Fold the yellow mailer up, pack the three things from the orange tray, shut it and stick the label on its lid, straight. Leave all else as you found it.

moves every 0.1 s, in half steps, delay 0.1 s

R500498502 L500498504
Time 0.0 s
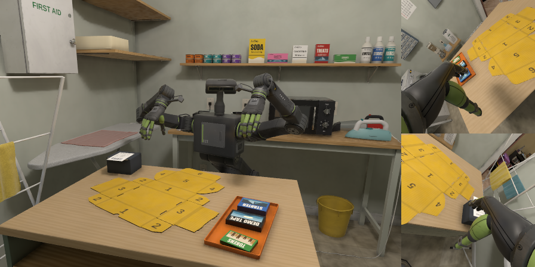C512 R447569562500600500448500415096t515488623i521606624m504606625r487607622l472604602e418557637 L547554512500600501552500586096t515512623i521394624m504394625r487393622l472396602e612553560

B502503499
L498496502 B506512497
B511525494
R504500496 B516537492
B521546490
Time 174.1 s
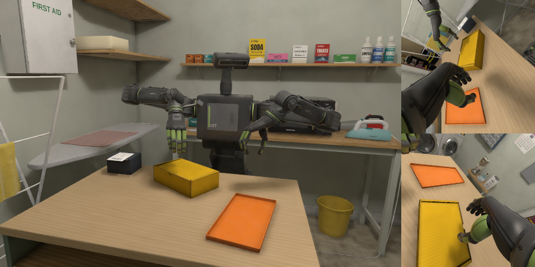C512 R480569503501600493514493401064t515507624i521587625m504585625r488586621l473589609e416523579 L550569493496598483598501482033t515477624i521429625m504429625r487428622l472426609e635545531

Rt500484499i495513500m502461458r502457466l506455486
Rt500486498i496512498m502473456r503464452l506454462
Rr502482461l504473454
Rr501496481l500495468
Rm500499496
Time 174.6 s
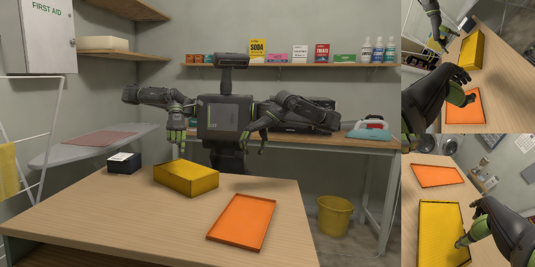C512 R480569503501600493514493401072t515488623i515605624m506544576r490540571l479538566e416523579 L550569493496598483598501482033t515477624i521429625m504429625r487428622l472426609e635545531

Rt500501500i500499500r500500495l500501494
R474500504508504499500t500511501i500489501
R435506510520508498500t500515501i500489501
R407510512528512498500t500515501i500485501
R399512513532512499500t500512500i500486500
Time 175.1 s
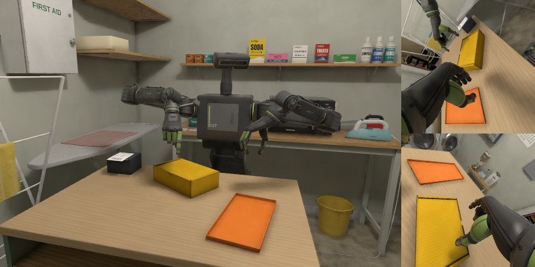C512 R471570504502600503510502400054t515500624i515595625m506543574r490540566l479539560e413525583 L550569493496598483598501482033t515477624i521429625m504429625r487428622l472426609e635545531

R401510513532512499500t500513500i500487500e489502517
R403510512530512499500t500513500i500488500e493500513
R403510512530514499500t500512500i500488500
R403512512532514499500t500509500i500495500
R403512512532512499500t500502500i500495500
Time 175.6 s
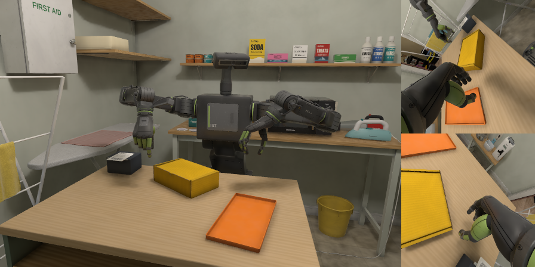C512 R444573508506595531498532405025t515518625i515574625m506543574r490540566l479539560e411526586 L550569493496598483598501482033t515477624i521429625m504429625r487428622l472426609e635545531

R403512512530512499500t500502500
R403514512530512499500t500502499i500496499
R403514512530512499500t501514497i501486497m500500498r500501498l500501498e519502466
R407514514530512499500t500505499i500495499m500501500r500501500l500500499e526502458
R411514514528512502500t501512498i501488498m500500498r500501498l501501498
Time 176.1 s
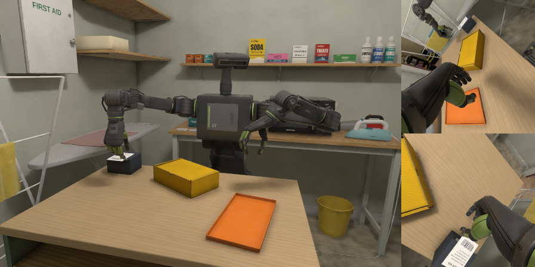C512 R418577512513581557488558419012t516528623i516565624m506543573r490540565l478539559e415528579 L549569493496598483598501482033t515477624i521429625m504429625r487428622l472426609e635545531

R427522518524510502500t499494502i499507502m500500502r500500501l501500501
R448528525516508501500
R471534531510504501500
R491536533t500496500
R502526524
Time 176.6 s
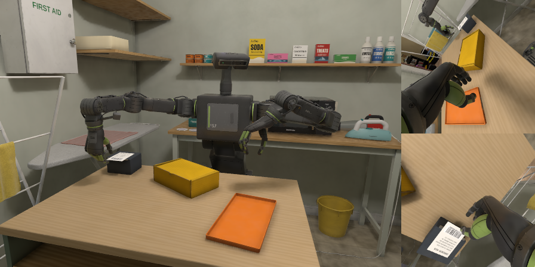C512 R403585519517571569483571431018t515523625i515570625m506543574r490540566l479539559e415533576 L549569493496598483598501482033t515477624i521429625m504429625r487428622l472426609e635545531

R503510512
hold
hold
hold
R502498502
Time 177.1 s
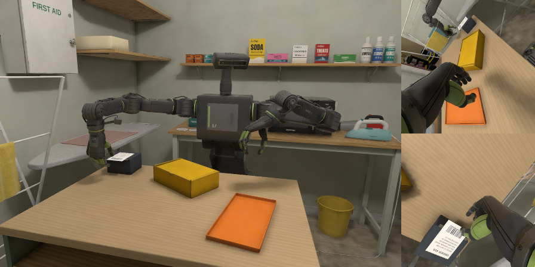C512 R404587520517571569483571431019t515523624i515570626m506543574r490540566l479539559e414534578 L549569493496598483598501482033t515477624i521429625m504429625r487428622l472426609e635545531

hold
R504498502
hold
hold
R503498506
R503500516
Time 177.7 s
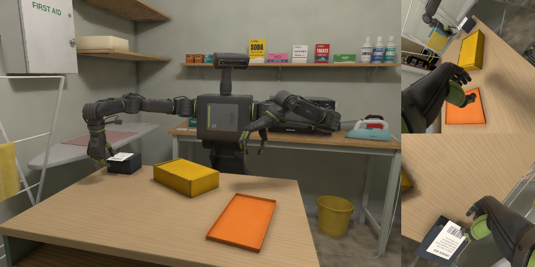C512 R404587520517571569483571431019t515523624i515570626m506543574r490540566l479539559e414534578 L549569493496598483598501482033t515477624i521429625m504429625r487428622l472426609e635545531

R504502526
R505504532
R507504532
R509502531e484494529
R509500529
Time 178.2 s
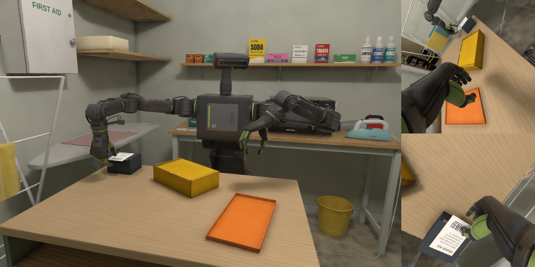C512 R405588527517571568483570431019t515523624i515570626m506543574r490540566l479539559e409533587 L549569494496598483598501482033t515477624i521429625m504429625r487428622l472426609e635545531

R506498518
hold
R502498502
hold
Rt500505500i500495500
hold
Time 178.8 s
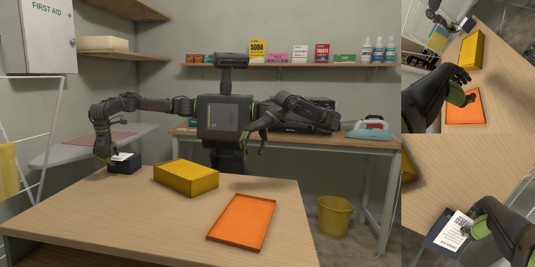C512 R406588530517571569483571431016t515525624i515568626m506543574r490540566l479539559e408533589 L549569493496598483598501482033t515477624i521429625m504429625r487428622l472426609e635545531

Ri500495500
Rt500504500i500494500
Rt500503500i500495500
Rt500503500i500494500
Rt500504500i501494500
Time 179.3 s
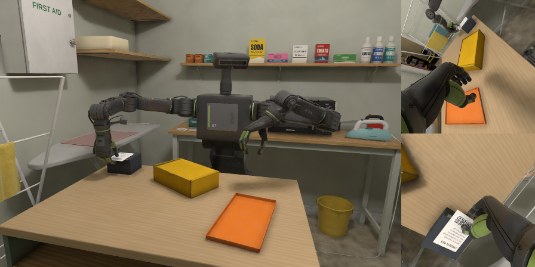C512 R406588530517571569483571431007t515530624i516561626m506543574r490540566l479539559e408533589 L549569493496598483598501482033t515477624i521429625m504429625r487428622l472426609e635545531

Ri501494500
Rt500504500i501494500
Rt500504500i500494499
Rt500504500i500495499
Rt500504500
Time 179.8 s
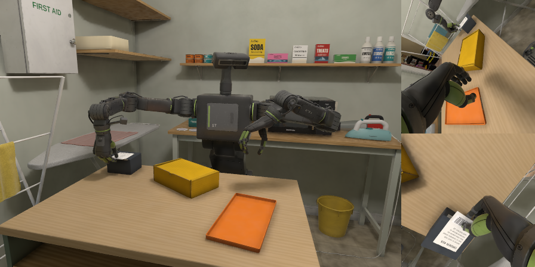C512 R406588530517571569483571431000t515535624i516552625m506543574r490540566l479539559e408533589 L549569493496598483598501482033t515477624i521429625m504429625r487428622l472426609e635545531

Rt500501500
Rt500505498i501494498m500500498r500500499l500500499
Rt500507497i501493497m500500497r500500497l500500497
Rt500508498i501493498m500500497
R500498502t501509498m500500497r500500497
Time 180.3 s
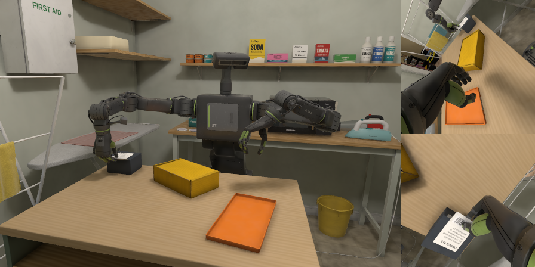C512 R406588530517571569483571431000t515536624i517549624m506543572r490540563l479539557e408533589 L549569494496598483598501482033t515477624i521429625m504429625r487428622l472426609e635545531

R503492506m500500497r500500497l501501498
R503486510t501508498m500500497l501501498
R503480512498500500500m500500497r500500497l500501498
R503474514496500500500t501508498i501494498m500500497r500500497l500500498
R503470514494500501500
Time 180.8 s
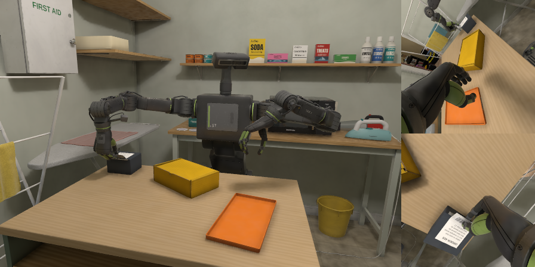C512 R407584532517572567483569430000t515538624i517549625m506543567r490540559l479540554e407532592 L549569493496598483598501482033t515477624i521429625m504429625r487428622l472426609e635545531

R505472512494500503500m500500497r500501498l500501498
R505470512492500503500
R505468514492500501500
R504468518490500501500t501508497m500501499r499501499
R504468518488500503500
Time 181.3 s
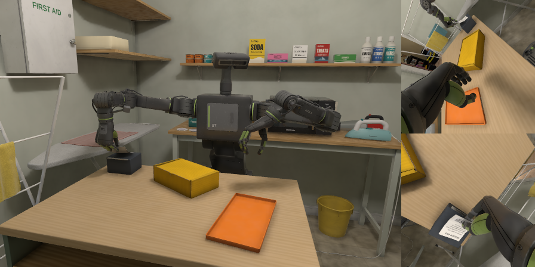C512 R407576536515578561482563424000t515538624i517549625m506544564r490542557l478541552e405530599 L549569493496598483598501482033t515477624i521429625m504429625r487428622l472426609e635545531

R506468518488500503500
R505466516488500503500
R505460516488500503500
R505452514488502503500
R503446512488500503500e500482518
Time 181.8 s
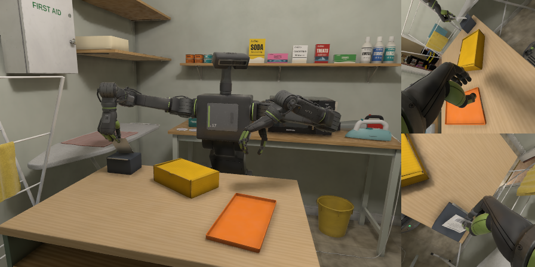C512 R408566539513585551479553418000t515538624i517549625m506544564r490542557l478541552e403529608 L549569493496598483598501482033t515477624i521429625m504429625r487428622l472426609e635545531

R503446508490500503500
R503466506
R502488504
hold
hold
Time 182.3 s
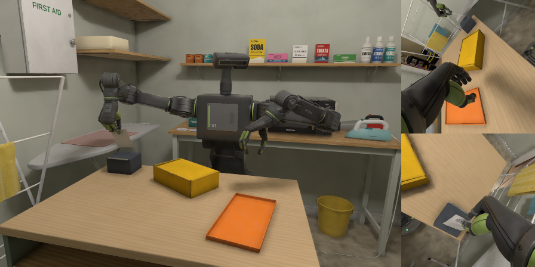C512 R408560540512586549479550416000t515538624i517549625m506544564r490542557l478541552e403526610 L549569493496598483598501482033t515477624i521429625m504429625r487428622l472426609e635545531

R539498485502508500500 L468498501500514500500
R576500469504518500500 L434498500500530500500
R589502462506522499500 L420500499500536500500
R589502462506522499500 L420500499500536500500
R589500466504522500500e524476448 L422498501498536500500
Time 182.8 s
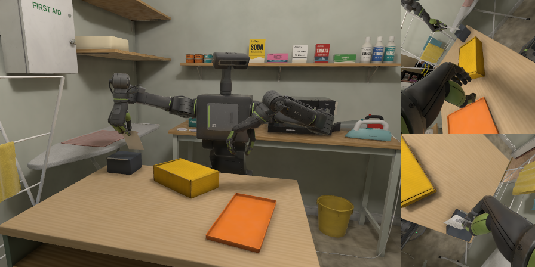C512 R429561531521584550465554423000t515538624i517549625m506544564r490542557l478541552e406524600 L531569493492599485589501455033t515477624i521429625m504429625r487428622l472427609e619546521

R590498468504524500500e528474447 L422496501498536500500
R589498466504524500500e531478443 L422496501500536500500
R589502464506522499500 L428498500500532500500
R587502464506522499500 L456498500500520500500
R589500466504524500500 L486498501
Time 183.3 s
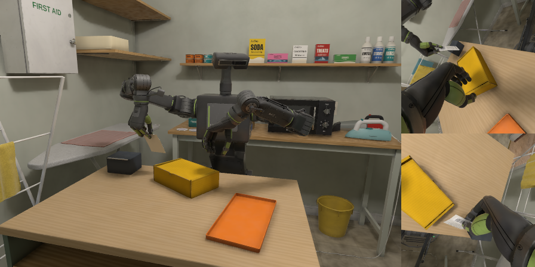C512 R450562522530582549452557434000t515538624i517549625m506544564r490542557l478541552e415518584 L514569493489599488575501434033t515477624i521429625m504429625r487428622l472427609e597545514

R591498466504524500500
R591498466504522498500e551484441
R587500466504522498500
R581504467504520500500
R570510472504518500500
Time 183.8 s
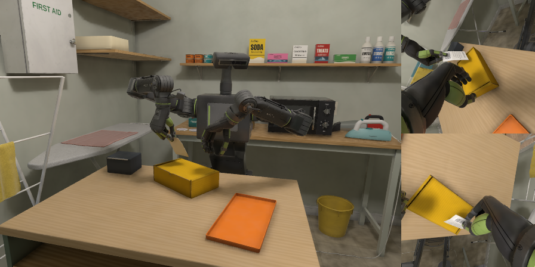C512 R474563512540580545439560448000t515538624i517549625m506544564r490542557l478541552e428515569 L514569493488599488575501434033t515477624i521429625m504429625r487428622l472427609e597545514

R556514479504516500500
R535524489
R514530497500504498500
R502520502
hold
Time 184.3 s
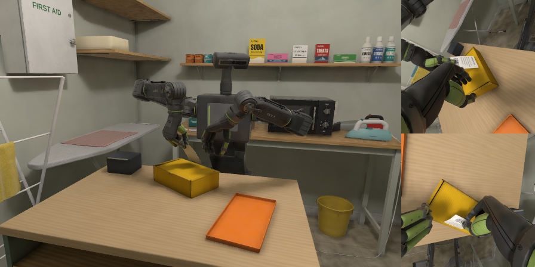C512 R483569508545579543436561454000t515538624i517549625m506544564r490542557l478541552e433517563 L514569493488599488575501434033t515477624i521429625m504429625r487428622l472427609e597545514

hold
R500498502
hold
Rt502508498r500501499
R498498502
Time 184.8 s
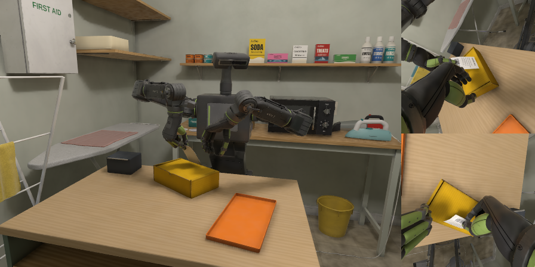C512 R483569508545579543436561454000t515538624i517549625m506544564r490542557l478541552e433517563 L514569493488599488575501434033t515477624i521429625m504429625r487428622l472427609e597545514

L502496502
R498498502
hold
hold
R509494507
R515492513500498500500e506490499
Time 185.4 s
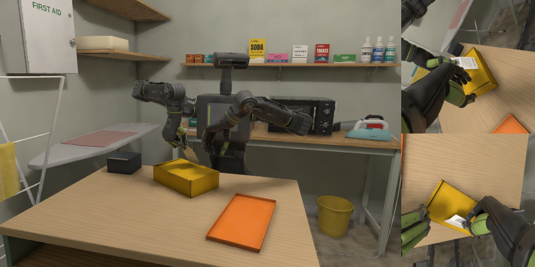C512 R483569508545579543436561454000t516538624i517549625m506544564r490543557l478542552e433517563 L514569493488599488575501434033t515477624i521429625m504429625r487428622l472427609e597544514

R513500511
R505510506
R500516502
R498518502
R496520498
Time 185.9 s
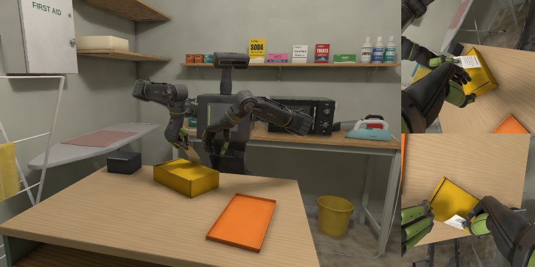C512 R485571510544579543437561453000t516538624i517549625m506544564r490543557l478541552e433518563 L514569493488599488575501434033t515477624i521429625m504429625r487428622l472427609e597544514

R491520493 L497500506
R487522489 L482508524
R485522487 L465516541e490506499
R485522487 L456520548e482508498
R485524489 L456520550e480510498
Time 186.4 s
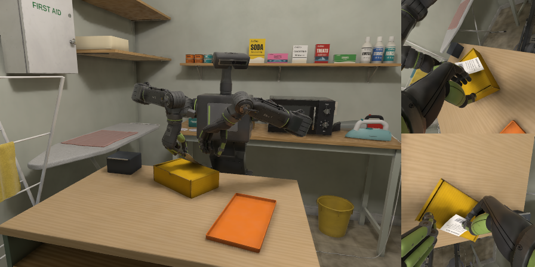C512 R481578506544579543437562453000t516538624i517549625m506544564r490543557l478541552e433522562 L508572499488599488575501434033t515477624i521429625m504429625r487428622l472427609e595546513

R487524491 L456520550e478510498
R489522491 L458520548e476510498
R491522493 L458520548e474508498
R494522495 L460520546
R496518496 L463522539
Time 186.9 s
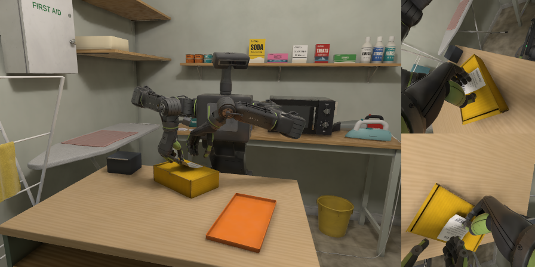C512 R478584504544578543437562453000t516538624i517549625m506544564r490543557l478541552e432525561 L497578511488599488575501434033t515477624i521429625m504429625r487428622l472427609e588548513

R496516498 L471526531
L481528518
L491528509
R500498500 L496526502
L498524500
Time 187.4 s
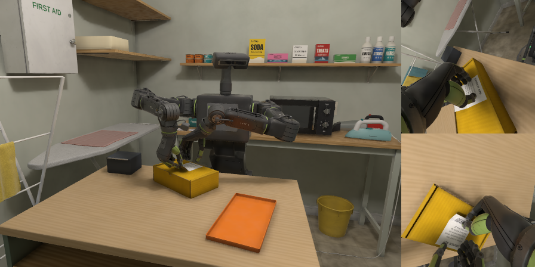C512 R478587503544578543437562453000t516538624i517549625m506544564r490543557l478541552e432527561 L491585516488599488575500434033t515477624i521429625m504429625r487428622l472427609e585552513

L500514498
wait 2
L502502502
hold
L502504502
L502506502i500500501
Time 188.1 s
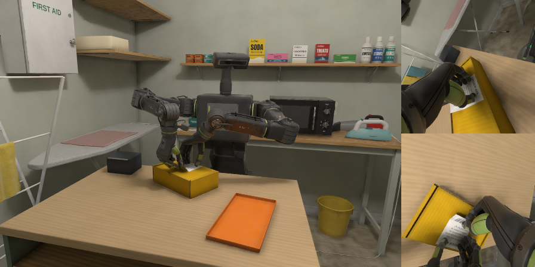C512 R477587503544579543437562453000t516538624i517549625m506544564r490543557l478541552e432527561 L491588516488599488575501434033t515477624i521429625m504429625r487428622l472427609e585553513

hold
L502508500t500498500
L502508500t500500501
hold
hold
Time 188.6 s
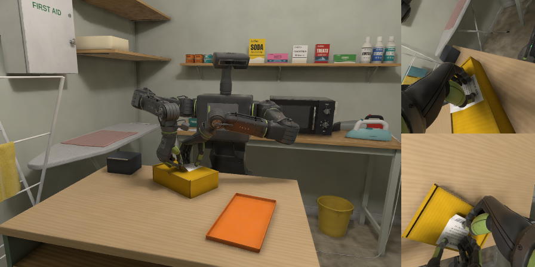C512 R477587503544579543437561453000t516538624i517549625m506544564r490543557l478541552e432527561 L491588516487599488575502434032t515476624i521429626m504429625r487428622l472427609e585554513

Lt500502500
hold
Rt502506498i501496499 Lt499503500i501499500
R500496502t500502499i500499499
R500492502t500499500i500501500
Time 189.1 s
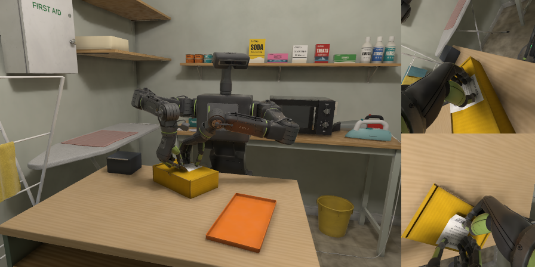C512 R477587503544579543437562453000t516537624i517549625m506544564r490543557l478541552e432527561 L491588516488599488575502434033t515477624i521429625m504429625r487428622l472427609e585553513

Rt500497500i499503501
R500490500t500496500i499506501
R500490500t500493500i498518502m500499505r500499502l500500502
R498490498t499497500i498515499m500500506r500498507l501498505
R491492493t500501500i499513497m500500506r500498506l500499504 Lt500501500
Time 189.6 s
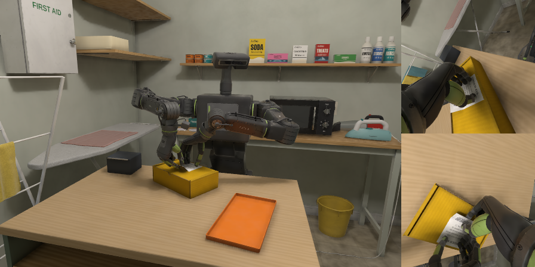C512 R478586503544578543437562453008t515531624i515563626m506544569r490541561l479540555e433526561 L491588516487598488575502434034t514478624i521429625m504429625r487428622l472427609e585553513

R483492485t500503500i499508497m500500502r500499503
R478492482m500500502r500500502l500500502
R476488482i500501500m500500502r500500502 Lt502500500
R469476491i500498501
R462464505i500496501m500500502r500500502l500500501e487480515 Lt501499500i501498501
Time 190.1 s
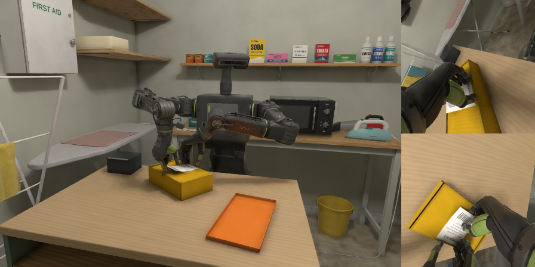C512 R472584500544578544437562453007t515533625i515566624m506544572r490540564l478540558e433526560 L491588516488598488575501434034t515479624i521430625m504429625r487428622l472427609e585554513

R454452522i500497501m500500502r500500502l500500501
R455448538i500496501m500500502
R456452552i500496500 L500502504i499501500
R460458566i500496500m500500501l501499501 L500502504
R462464576 L500502502
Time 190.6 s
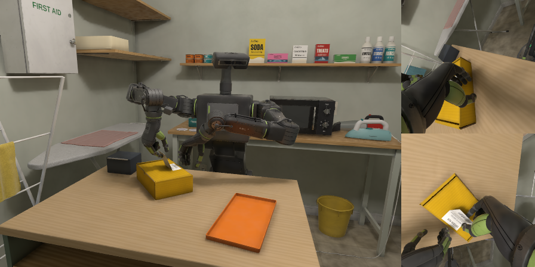C512 R459571512544579543436561453005t515534625i515564626m506544574r490540566l478539559e422520572 L491590516488599488575501434034t515478624i521429626m504429625r487428622l472427609e585554514

R463470582i500496499 L502502502
R463472584i500494499e456490572 L502502502
R467472579i501493499 L502502502
R480482550i500495499 L502502500
R495492516i500495499 L502502502
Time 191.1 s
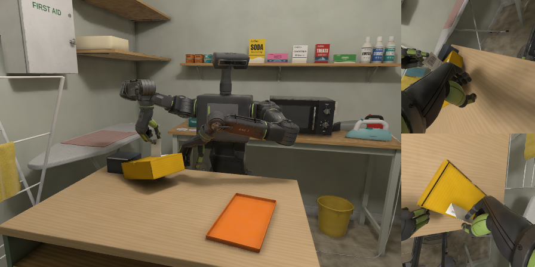C512 R451565530544579543436561453002t515534625i516558625m506543574r490540566l479539560e411519590 L491591516488599488575501434034t515478624i521429626m504429625r487428622l473427609e585555514

Ri500498499 L502504500
L502504500
Ri500501500 L502502502
Ri499502500 L502502504
R504496504i499503500 L502502502
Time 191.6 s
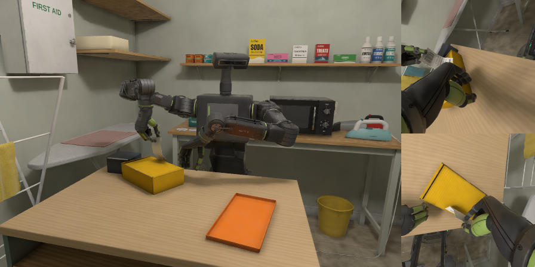C512 R451565530544579543437561453002t515534625i516557625m506544574r490540566l479539560e411519590 L491592516488599488575501434034t515478624i521429626m504429625r487428622l472427609e585556514

Ri499503500 L502502502
hold
Ri499502501
Ri499502501
hold
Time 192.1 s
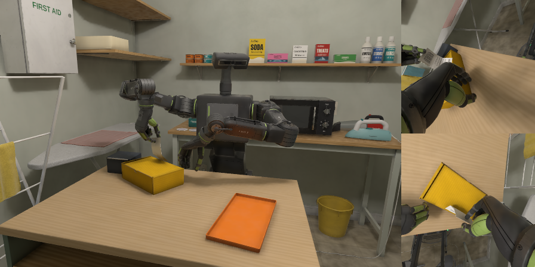C512 R451565530544579543437561453003t515534624i515561626m506544574r490540566l479539560e411519590 L491593516488599488575501434034t515478624i521429626m504429625r487428622l472427609e585556514

hold
R502490502 L504480502t500504500i500495499m500495500r500496500l500495500
R504484500500500502500 L504462502t500507500i500493499m500493500r500493500l500493500
R508484495502498504500 L504454502498500502500i500494500r500494500
R513488489507498507500i500499500 L502456500496500504500
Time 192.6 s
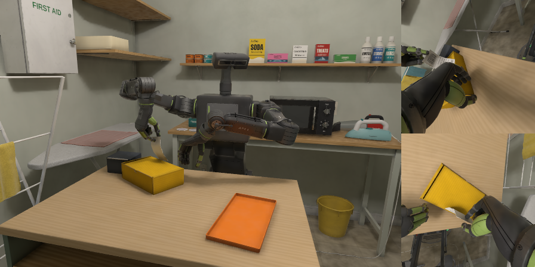C512 R452563529543579544436561453004t515534624i515561626m506544574r490540566l479539560e412517589 L491586516488598487575501434045t515483624i521423625m504423625r487422622l472421609e585553513

R515494483509498509500 L497458490491502511500t500501500
R514500481511496509500 L490464483485502515500
R512504481511496509500 L486474479484502519500
R512504481509498509500 L484484477482502524500e514504501
R515502483509498509500e533488463 L484488475480502524500
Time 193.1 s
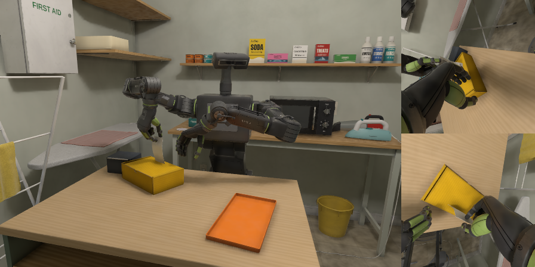C512 R454563524535578552432560457003t515534624i515560626m506544574r490540566l479539560e420515579 L487578511473593476573504432047t515484624i521422626m504422625r487422622l473420609e587552513

R515502485509496509500e535484465 L486490475480502524500
R509500491 L484490477480504524500
R504498498502500502500i500500499 L484490477480504524500
L484490475480502524500
L484492477482502522500
